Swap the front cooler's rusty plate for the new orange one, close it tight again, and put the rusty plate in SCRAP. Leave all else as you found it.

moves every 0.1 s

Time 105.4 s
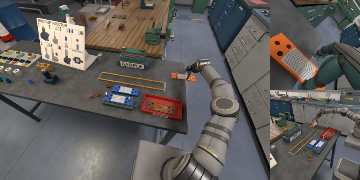C552 R597654406500600500522500598069t512498605i518580605m504580606e584598302 E513552

hold
R502500499500501500500
hold
hold
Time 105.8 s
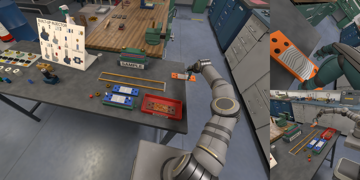C552 R598654405500600500523500597069t512498605i518580605m504580606e584598302 E513552

hold
R500506502500499499500
R500512503500498499500
R500515503
R500513501
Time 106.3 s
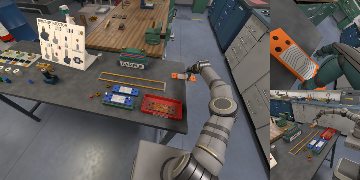C552 R598657406500600500521500598069t512498605i518580605m504580606e583600303 E513552

hold
R500503500
hold
Rt500502500i500498500m500498500
Rt500507500i500492500m500492500
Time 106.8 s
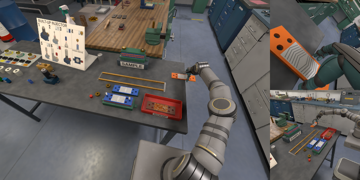C552 R598659406501600501521499598068t512499605i518580605m504580606e583601303 E513552

Rt500511500i500488500m500489500
Rt500510500i500488500m500489500
Rt500498500i500495500m500495500
Ri500495500m500501500
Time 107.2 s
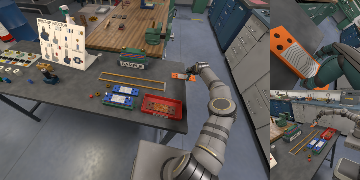C552 R598658407501600501521499598055t513504605i518572605m504571606e583601303 E513552

Rt500506500i500496500m500498499
Rt501520498i500488499m500494498
Rt502530496i500481498m500489498
Rt502530495i500479498m500488498
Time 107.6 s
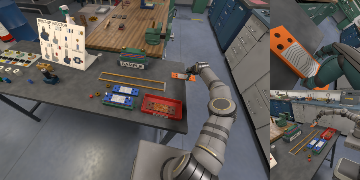C552 R598658407501600501521499598052t513507605i518571605m503571605e583601303 E513552

Rt502530494i499478497m500486497
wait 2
Rt500515498i500489499m500493499
Rt499500500i501500500m501500500
Rt500499500i501501500m500501500
Rt500499500i500502500m500502500
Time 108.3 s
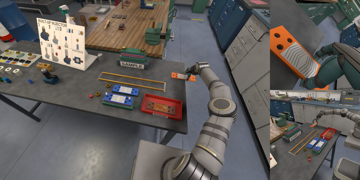C552 R598658407501600501521499598055t513504605i518572605m504572605e583601303 E513552

Rt500499500i500503500m500502500
Rt500499500i500504500m500503500
Rt500497500i500506500m500504500
Ri500506500
Rt500499500i500505500
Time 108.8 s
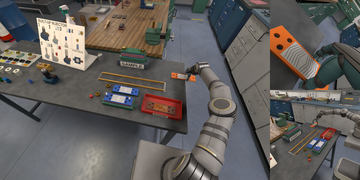C552 R598659406501600501521499598063t513501605i518577605m503577605e583601303 E513552

Ri500504500
hold
R502501500i500502500
Ri500501500
R502501500
R501500500i500498500
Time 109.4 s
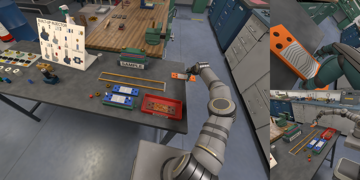C552 R599659406501600500521500598064t513502604i518579605m503577605e583601303 E513552

hold
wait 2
Rt500506500i500495500m500494500
Rt500511500i500489500m500490500
Rt500505500i500497500m500499500
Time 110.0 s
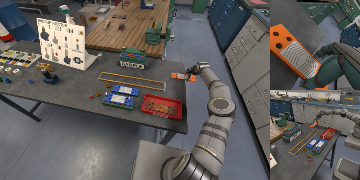C552 R599659406501600500521500598055t513505605i518573605m503572605e583601303 E513552

Rt501512499i500495500m500498499
Rt501524498i499488500m500495499
Rt502529496i499483499m500490499
Ri499482499m500490499
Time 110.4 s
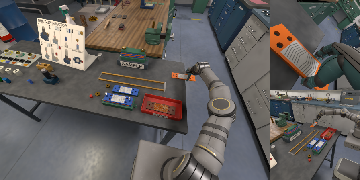C552 R599659406501600500521500598052t513509605i517573606m503573605e583601303 E513552

Rt502529494i500478497m500486498
hold
hold
R500497500
R500495500
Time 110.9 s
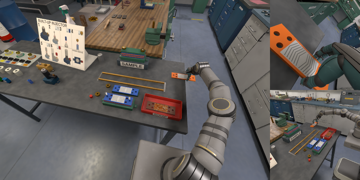C552 R599659406501600500521500598051t513508605i518572606m503572605e583601303 E513552

R499491500
R496489499
R490487497t501531493i499480497m501488498
R483484495e505485492
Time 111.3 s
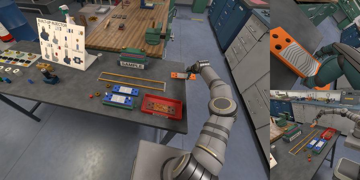C552 R597656406501600500521500598051t513508605i518571606m503572605e583599303 E513552

R475484491
R470484489
R468487487
R471489488
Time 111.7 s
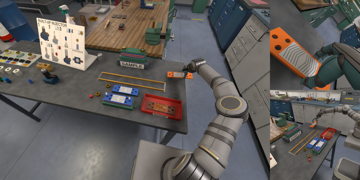C552 R588651403501600500521500598051t512508605i517571606m504572605e585591299 E513552

R480493492
hold
hold
hold
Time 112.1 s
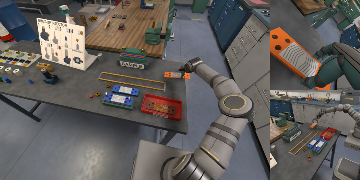C552 R583649401501600500521500598051t512508605i517571606m504572605e584587298 E513552

R493497496500500501500
R484495491
R471492484500500502500
R462490479e496476488
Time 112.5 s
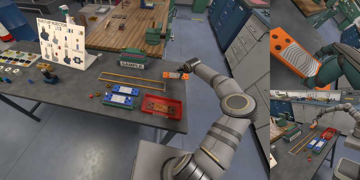C552 R578648398500600500521500598051t512508605i517571606m504572605e584583296 E513552

R453487475500500502500e493472486
R448486473500500502500e489470486
R445485471500501502500e485469487
R444485471500501502500
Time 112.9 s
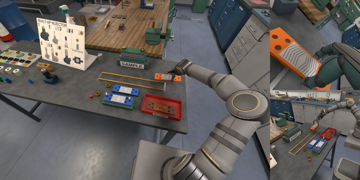C552 R560643389498600501522500598051t512508605i517571606m504572605e580573291 E513552

R444486470500500502500
R444486471500500503500
R444486471
R445485471500501503500e479481491
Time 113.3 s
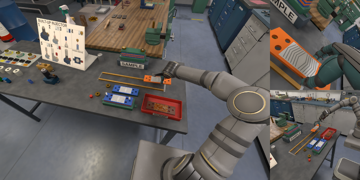C552 R540639379495600501522500598051t512508605i517571606m504572605e573563287 E513552

R445485471t503531493m500488498e479483491
R445485471500500502500e479485492
R445486471500500502500e478487494
R445487471e478489495
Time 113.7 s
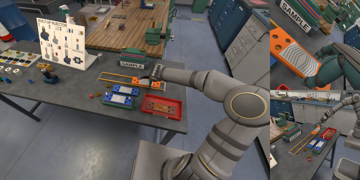C552 R520633369493600502523500597051t513508605i517571606m503572605e565557284 E513552

R444490470500500502500e477491498
R444493470500500502500e476494501
R444497470e476497506
R444500471
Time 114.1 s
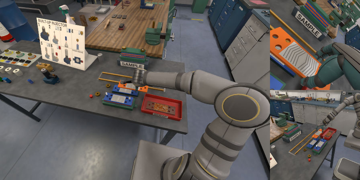C552 R500631358491600502523500597051t513508605i517572606m503572605e557554284 E513552

R448502473
R454503476
R465503482
R475502487
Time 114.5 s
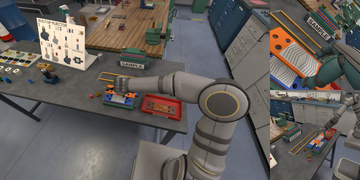C552 R485632350491600502523500597051t513508605i517571606m503572605e548556288 E513552

R487501493
hold
hold
hold
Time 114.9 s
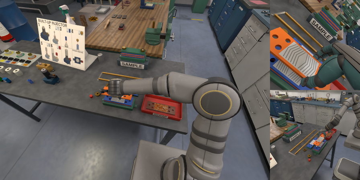C552 R480633347491600502523500597051t513508605i517571606m503572605e546556289 E513552

hold
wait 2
R502499501
hold
hold
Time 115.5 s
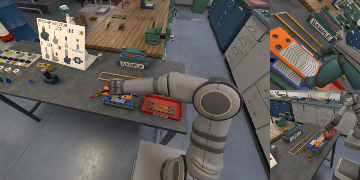C552 R480633348491600502523500597051t513508605i517571606m503572605e546556289 E513552

hold
R501500500
R501502499500499500500
R501504499
R501505500
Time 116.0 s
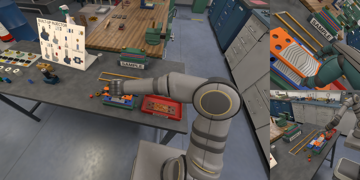C552 R480633348491600502522500597051t513508605i517571606m503572605e546556289 E513552

R501506500
R501506500t501530493i500480497
R501504500
hold
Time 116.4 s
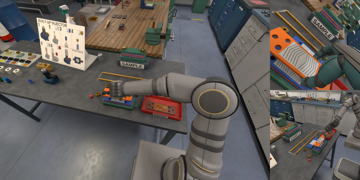C552 R480636348491600502522500598051t513508605i518571606m503572605e546557290 E513552

hold
hold
R500505501498500498500
R500512501496501497500
R500516501496501497500e497512515
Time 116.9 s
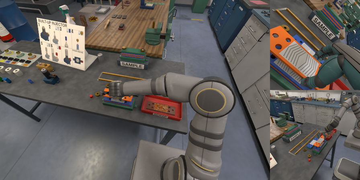C552 R480638348493600500522502597051t513508604i518571606m503572605e545558292 E513552

R501516501
R501511500
R501505500
hold
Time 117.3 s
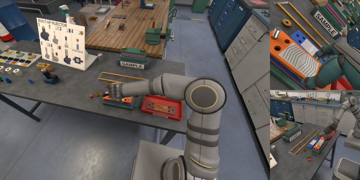C552 R480642348495600498523503597051t512508604i518571606m503572605e544561295 E513552

hold
R502503500502500504500
R502507499504500507500
R502511499504500507500
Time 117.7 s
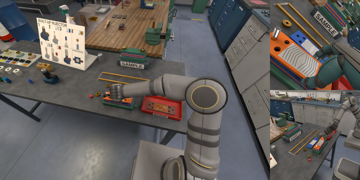C552 R480643348491600500523502597051t512508604i518571606m503572605e545560294 E513552

R502511499503499504500
hold
R501503499
R500500500500500501500
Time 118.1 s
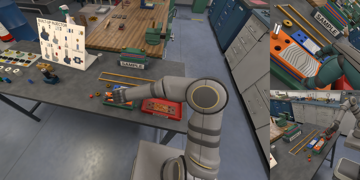C552 R480646348488599502523500597051t512508604i518571606m503572605e545560294 E513552

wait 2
R501500500t502524496i500485498m500491499
Rt500508500i500495500m500497500
Rt500499500i500501500m500501500
Rt500499500i500501500m500501500
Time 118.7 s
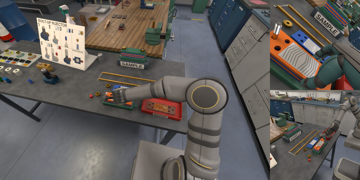C552 R480646348487599502523500597055t513506604i518573605m503573605e545560294 E513552

Rt500499500i500502500m500502500
Rt500498500i500502500m500502500
Rt500494500i500506500m500506500
Rt500494500i500506500
Rt500497500i500503500m500503500
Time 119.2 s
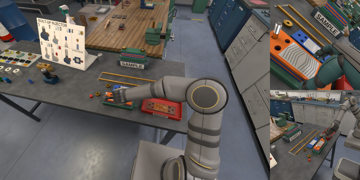C552 R480647348487599502523501597067t512500604i518579606m503579605e545560294 E513552

Ri500499500m500499500
Rt500501500m500499500
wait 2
R501491500t500498500i500503500m500502500
R501481501
R501469506500500499500m500502500
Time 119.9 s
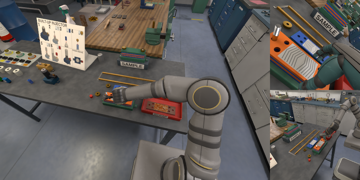C552 R480644348487599502523501597068t512499604i518580606m503579605e546559293 E513552

R502465514500500497500
R503476530499500496500e501507509
R505492545499500494500e496520524
R506506555498500493500e491530532
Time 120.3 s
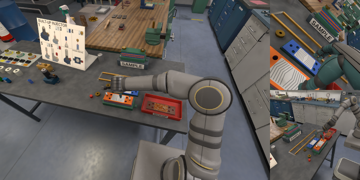C552 R481635357492600502523500597069t512498604i518580606m503580605e546561295 E513552

R506515555499500493500e486533531
R504526541499500494500e486530526
R503536525e488525520
R502535510e492518513
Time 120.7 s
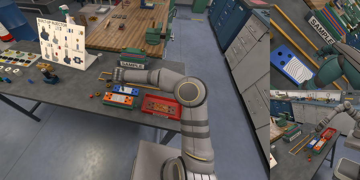C552 R482643372499600499523501597069t512498604i518580606m503580605e542571304 E513552

R501528503e496512508
R501516500
hold
hold
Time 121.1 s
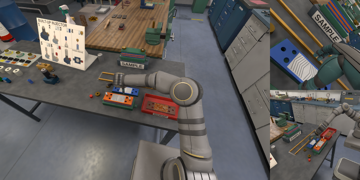C552 R482651373500600500523500597069t512498604i518580606m503580605e541574307 E513552

hold
hold
R501505500
R501511500
R501514500
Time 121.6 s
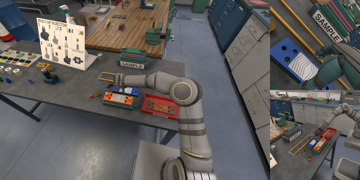C552 R482653373499600500523500597069t512498604i518580606m503580605e540575307 E513552

R501512500
hold
hold
hold
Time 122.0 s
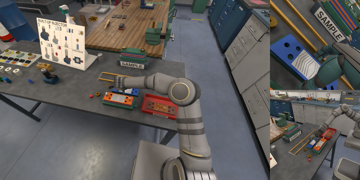C552 R482656373499600500523500597069t512498604i518580606m503580605e540576308 E513552

Rt500503500i500498500m500497500
Rt500509500i500493500m500492500
Rt500512500i500489500m500488500
R501500500t500511500i500489500m500489500
Rt500499500i500496500m501500500
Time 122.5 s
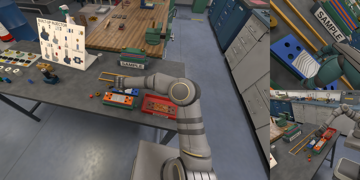C552 R482656373499600500523500597053t512505605i518571606m503571606e540576308 E513552

Rt500506500i500499500m500499500
Rt501518499i499492500m500495499
Rt502528496i499486498m500491498
Rt502529495i499483498m500490498
Rt502529495i500482498m500489498
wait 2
R501494500
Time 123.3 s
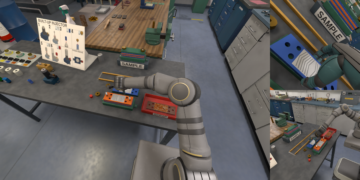C552 R482656373499600500523500597051t513507605i518571605m503572605e540576308 E513552

R501486500
R501473500
R501461499
R500450497500500499500e505483488
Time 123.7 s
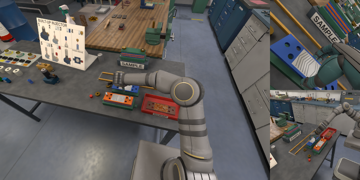C552 R482648373499600500523500597051t513507605i518571605m503572605e541573306 E513552

R498447491e505481486
R491457476e502480484
R484472460e499479482
R480484450
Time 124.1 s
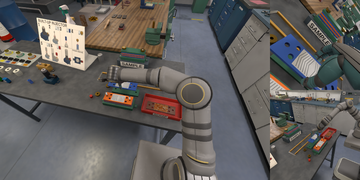C552 R478633363500600500522500597051t513507605i518571605m503572605e541566300 E513552

R480491450
R485498460
R490503473
R496504486
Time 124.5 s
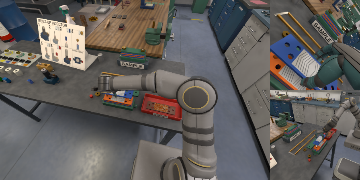C552 R473632351500600500522500597051t513507605i518571606m503572605e539561295 E513552

R499502494
hold
hold
hold
R502501501500500501500
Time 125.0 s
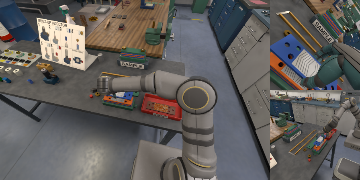C552 R473633349500600500522500597051t513507605i518571605m503572605e539561295 E513552

R502502500499500502500
R502503500
R501504500
R501505500
